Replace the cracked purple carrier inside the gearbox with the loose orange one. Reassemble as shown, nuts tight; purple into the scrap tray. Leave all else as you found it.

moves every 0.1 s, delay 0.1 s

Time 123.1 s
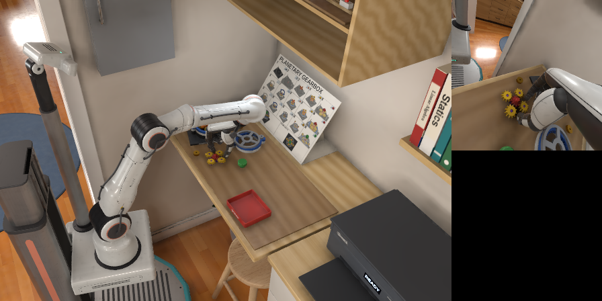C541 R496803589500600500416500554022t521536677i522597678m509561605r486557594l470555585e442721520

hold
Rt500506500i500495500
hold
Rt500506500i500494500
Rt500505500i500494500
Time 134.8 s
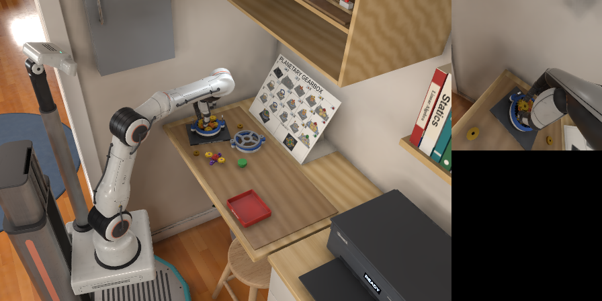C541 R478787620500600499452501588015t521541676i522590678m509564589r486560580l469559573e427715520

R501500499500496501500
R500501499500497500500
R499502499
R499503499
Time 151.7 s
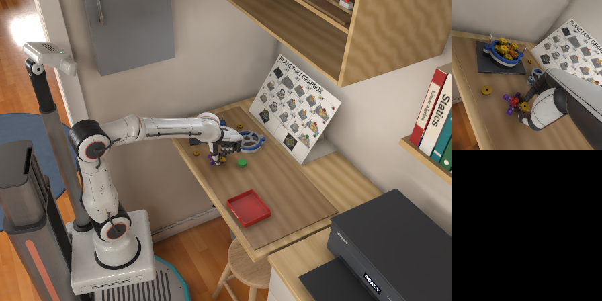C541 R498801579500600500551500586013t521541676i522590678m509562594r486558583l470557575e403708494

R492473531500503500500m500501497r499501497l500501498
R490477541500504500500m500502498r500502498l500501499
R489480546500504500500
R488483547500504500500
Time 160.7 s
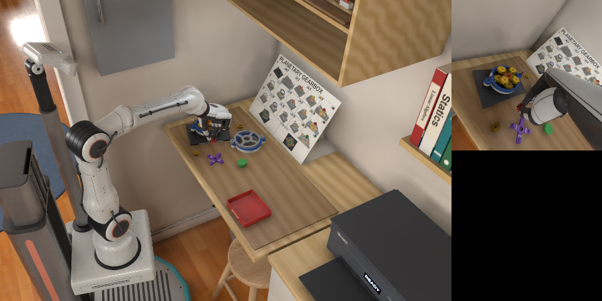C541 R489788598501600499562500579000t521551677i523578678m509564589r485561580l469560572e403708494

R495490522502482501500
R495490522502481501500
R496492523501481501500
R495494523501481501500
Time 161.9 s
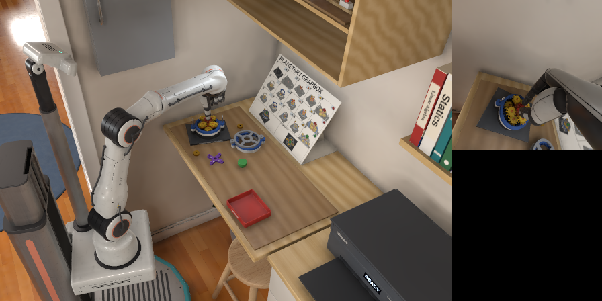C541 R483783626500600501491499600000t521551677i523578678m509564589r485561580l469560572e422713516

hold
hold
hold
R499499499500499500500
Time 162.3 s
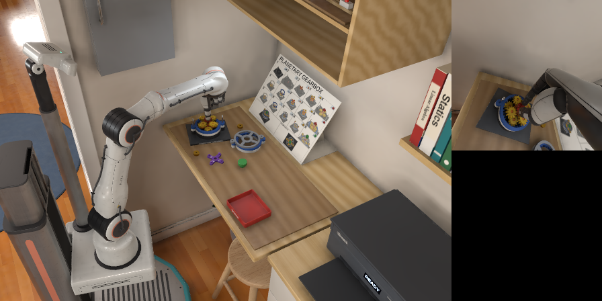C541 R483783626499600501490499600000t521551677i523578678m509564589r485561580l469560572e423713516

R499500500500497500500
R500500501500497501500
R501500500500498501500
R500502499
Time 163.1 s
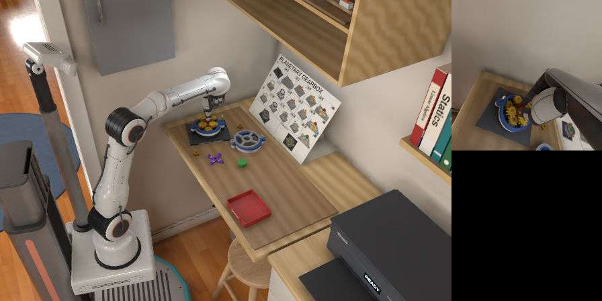C541 R483785627499600501486499599000t521551677i523578678m509564589r485561580l469560572e425714518

R500502499
R500501499
hold
hold
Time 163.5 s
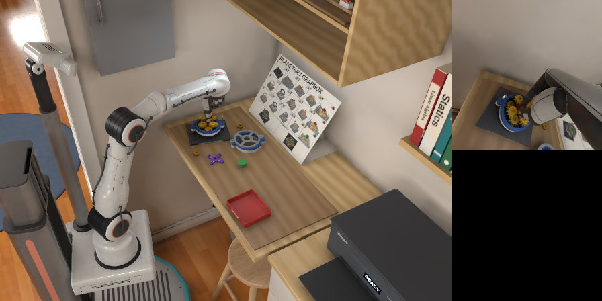C541 R483786627498600501486499599000t521551677i523578678m509564589r485561580l469560572e425714518

R499499499500504500500
R499499499500508500500
R499499499500510500500
R500499499500509500500t501507498i501494498m500499501r500500501l501499501
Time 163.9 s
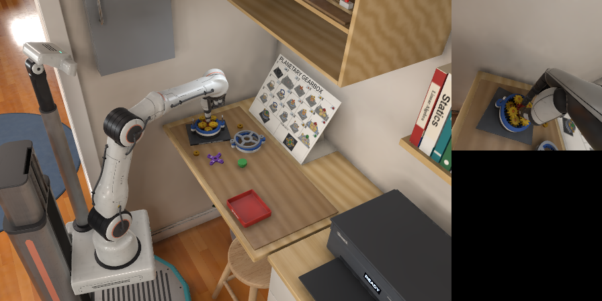C541 R483786627498600501494499600000t521551677i523578678m509564589r485561580l469560572e423713517

R500499499501505499500m500499502r500500502l501499502
R499499499501502499500
Rm500499502r500500501l501499502
hold
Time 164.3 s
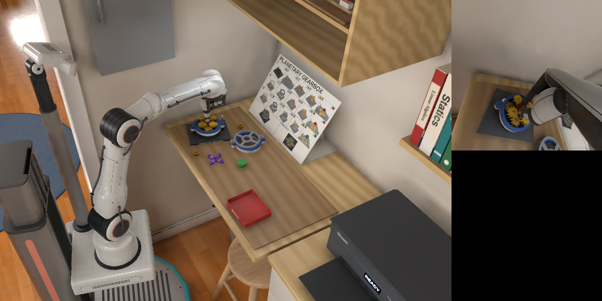C541 R483786627499600502501498600000t521551677i523579678m509563591r486560582l469559574e421712515

R500499499500501500500
R500498499500507500500
R500498499500512500500
R499498499500509500500
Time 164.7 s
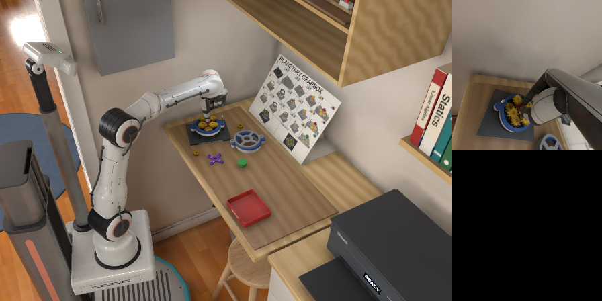C541 R483786627498600501508499600000t521551677i523579678m509563592r486560582l469558575e421712514

R499499499
hold
hold
Rt501505499i501495499m500500501r500500501
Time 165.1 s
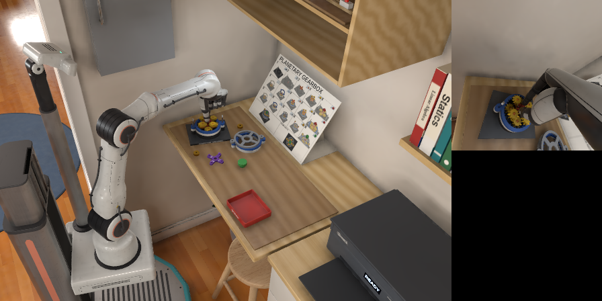C541 R483786627498600501513499599000t521551677i523579678m509563592r486560582l469558575e419712513

Rt500502500i500498500m500500501r500499500
Rt500499500i500501500m500500499r500500499
Rt500499500m500500499r500500499
Rt500498499i500502499
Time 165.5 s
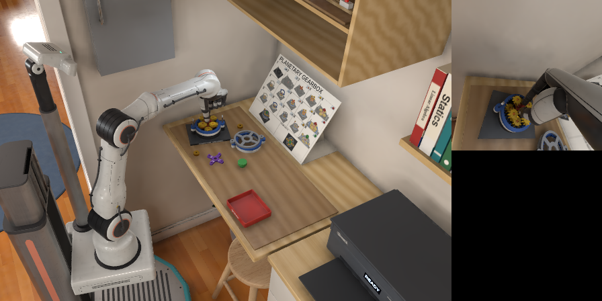C541 R483786627499600501513499599000t521550677i523580679m509563592r486560582l469558575e419712513

Rt500498500i499503500
Rt500494500i499508500m500500502r500500502l500500501
Rm500501505r500498506l500498505
Rt500497500m500500506r500498506
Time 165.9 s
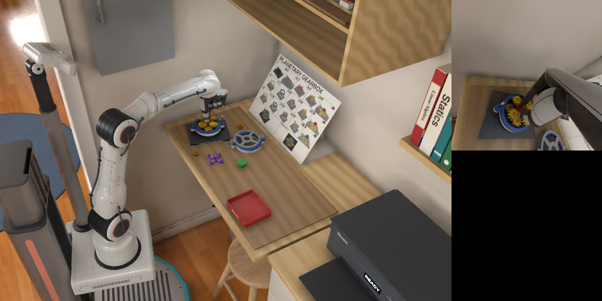C541 R483786627499600501513499599006t521546677i522585678m509563593r486560583l469558575e419712513

Rm499501506r500498506l500500505
Rm499500503r500498504l500501504
Rm500500503r500500503l501500502
R500497498t500501500m500500503r500500503l501500502
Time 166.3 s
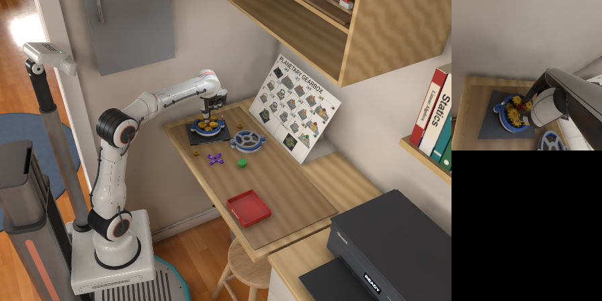C541 R483786627499600501513499599010t521544677i522588679m509563600r486557591l469557582e419712513

R500490498m500500503
R501484498m500500503r500500502l500499502
R509488495499500499500
R517497492498500499500m500499502l501499501
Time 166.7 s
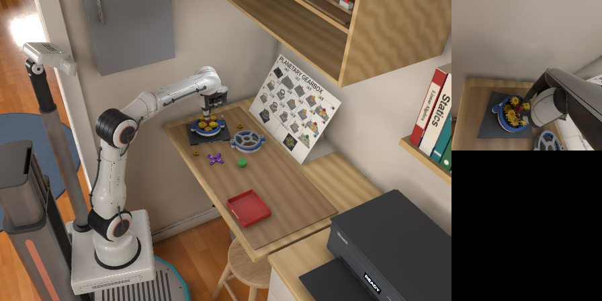C541 R484782626499600501513499599009t521545677i522588679m509563603r486557593l469556584e419711513

R515506493
R507511496499500499500m500499501
R502507498
hold
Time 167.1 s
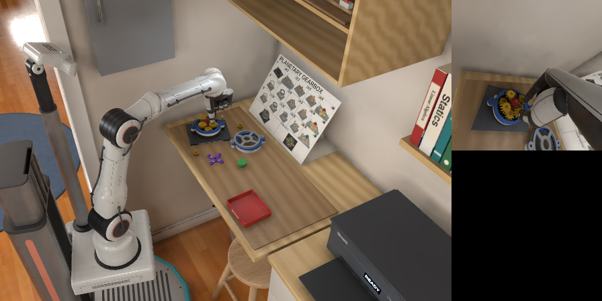C541 R489785624500600499513501599009t521545677i522588679m509562605r486557594l470555584e421712514

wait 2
Rt500493501i500509501m499500506
Rt500475503i501527503m498505529
Rt500455502i505544502m497535560
Rt500450498i508544499m498566562
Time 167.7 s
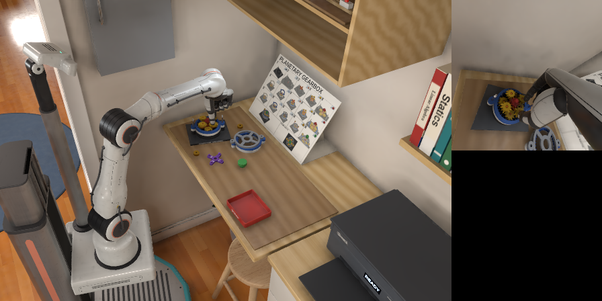C541 R489785624501600499513501599022t521537678i522599680m508562615r486557594l470555584e421712514

Rt501464495i507530496m501578539
Ri507517496m503548511
Rm503526501
Rm501509500
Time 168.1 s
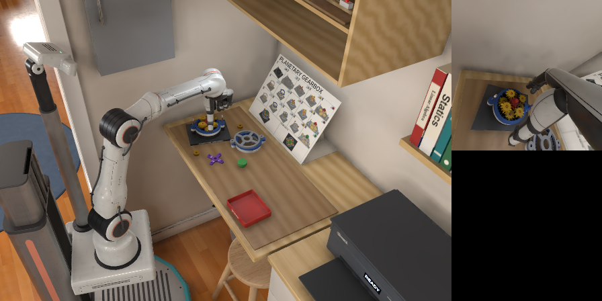C541 R489785624500600499513501599135t522487676i531645678m508640678r486557594l470555584e421712514

Rt500499500
hold
R505499496501501500500t500510502i500495501m500494500
R513498492501502500500t500509502i500490501m500490500
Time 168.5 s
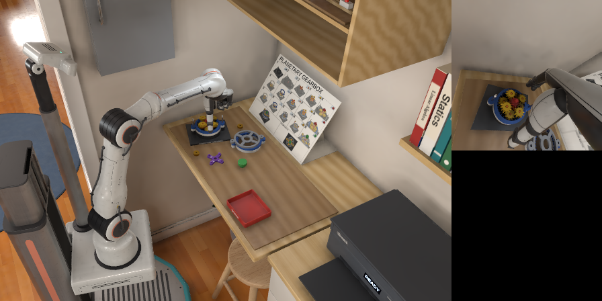C541 R489785624501600499513501599136t522484675i534649677m509649678r486557594l470555584e421712514

R525501487500503500500t500506502i500496501m500496500
R536506483500504500500t500518503i500491502m500490501r500501497l500501497
R545510479501504500500t500502500i500498500m500497500r499500500l500500501
R548510478501505500500t500512502i500493501m500492500r500500499l500500499
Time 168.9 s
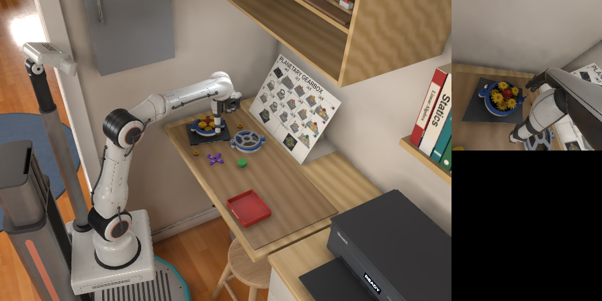C541 R500787619500600500518500598123t522496678i534641679m509641678r486557593l470556584e425713515

R546511478500505500500t499490497i500505498m500502499r500500502l500499502
R543511479500505499500t500498500i500501500m500499500
R535511483501504499500t500512501i500494501m500493500r500501497l501501498
R521512489501503499500t500498500i500501500m500501500r499500500l501500500
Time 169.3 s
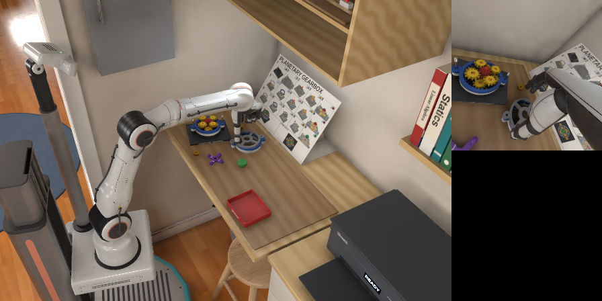C541 R521792610500600500525500597119t521497678i534639679m509636678r486557594l470555585e434717516

R509509495t500507500i500497500m500497500r500500498l500500498
R502504498t500489497i500504498m500507499r500499502l500500502
Rt500493498m500504500r500500501l500500501
Ri500503499
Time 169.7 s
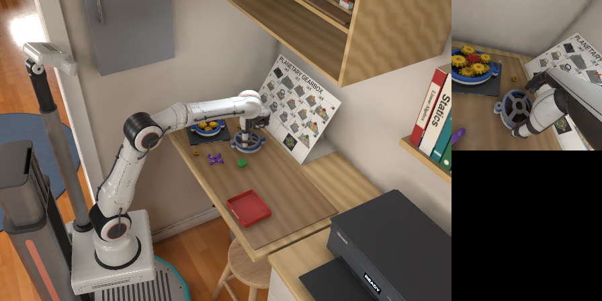C541 R527796607500600501527499596110t521503678i533635679m509634678r486557592l470555583e437718517

hold
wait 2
R499498498
hold
hold
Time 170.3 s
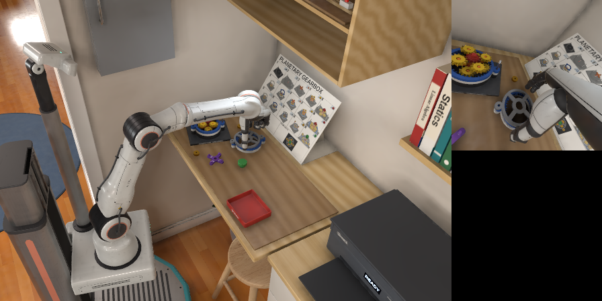C541 R527796607500600501527499596122t521495677i534638678m509638678r486557594l469555584e437718517

R499499499
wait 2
R498499499
R498500500
R498502500
R499503499
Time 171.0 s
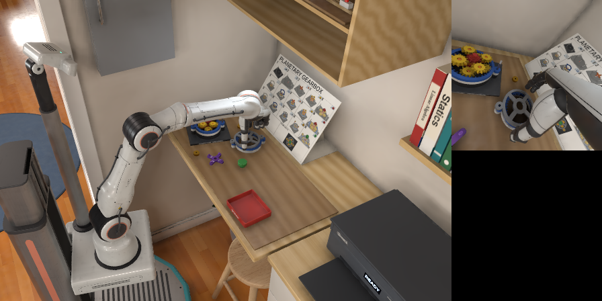C541 R526796607500600501527499596122t521495677i534638678m509638678r486557594l469555584e437718517

R499504499500501500500
R500504499
R499504499
R499503498
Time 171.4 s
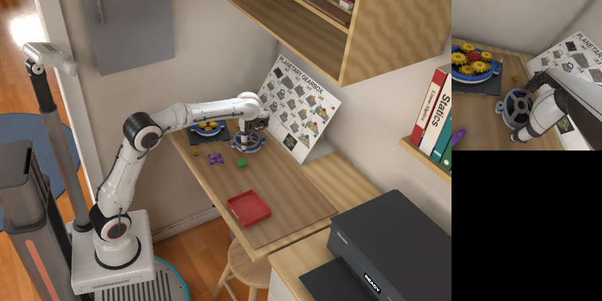C541 R526798607500600501528499596122t521495677i534638678m509638678r486557594l469555584e437718517

R499503498
R500503499
R500504499
R499504499
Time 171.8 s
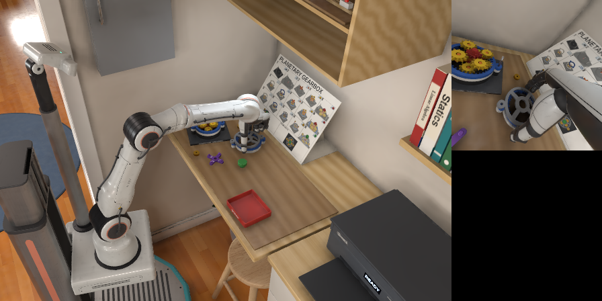C541 R526801607500600501528499596122t521495677i534638678m509638678r486557594l469555584e437718517

R499503499
R499503499
R499504499
R499504499
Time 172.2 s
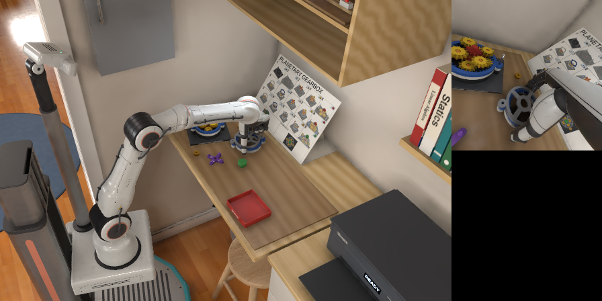C541 R526803607500600501528499596122t521495677i534638678m509638678r486557594l469555584e438718517

R499504499
R499503498
hold
R500500499
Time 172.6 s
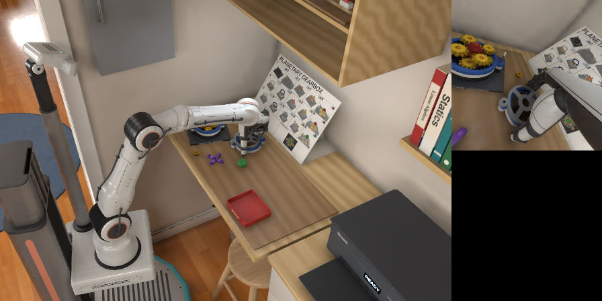C541 R526805607500600501528499596122t521495677i534638678m509638678r486557594l469555584e438718517

R500499499
hold
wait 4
R498494500
R497490501
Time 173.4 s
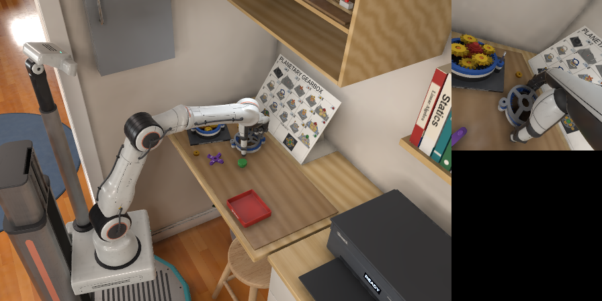C541 R526804607500600501528499596122t521495677i534638678m509638678r486557594l469555584e438719517

R496488502
R496490501
R497494500
hold
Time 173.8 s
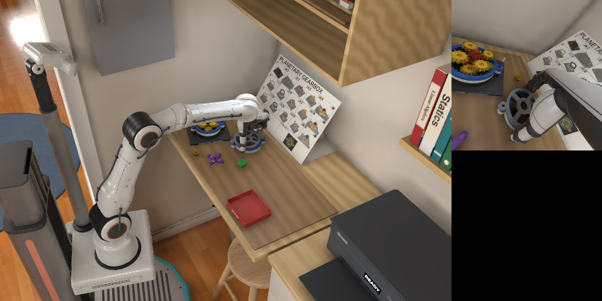C541 R525800608501600501528499596122t521495677i534638678m509638678r486557594l469555584e437718517

hold
Rt500502500i500496500m500498500
Rt500505500i500494500m500495500
Ri500494500
Rt500504500i500494500m500495500
Rt500504500i500494500m500495500
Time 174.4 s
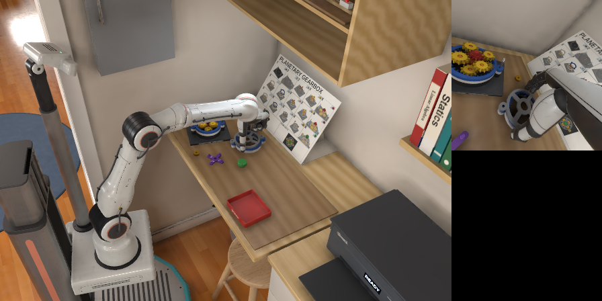C541 R525800608500600501528499596113t522499677i533633678m509634678r486557594l469555584e437718517

Rt500504500i500494500m500495500
Rt500499500i500499500m500495500
Rm500495500
Rt500503501i500497501m500499500
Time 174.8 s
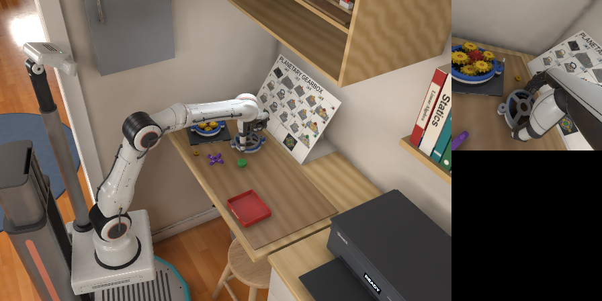C541 R525800608500600501528499596107t521500677i534629678m509628678r486557594l469555584e437718517

Rt500510501i500495501m500499500r500500498l501500498
Rt500515501i500493501m500497500r500500496l501501496
Rr500500496
Ri499493500m500495499r500500496l501501496
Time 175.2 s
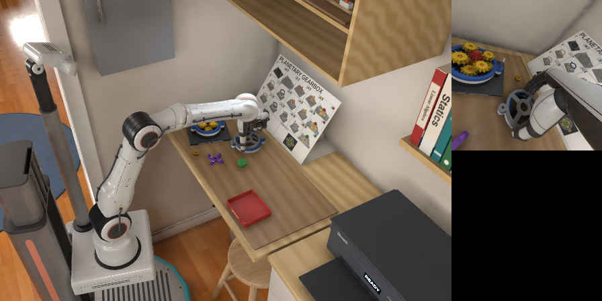C541 R525800608500600501528499596105t521502677i534628678m509628678r486557591l470556582e437718517

Rr500500496l501501497
Rr500501496l501501497
Rr500501496l500501497
hold
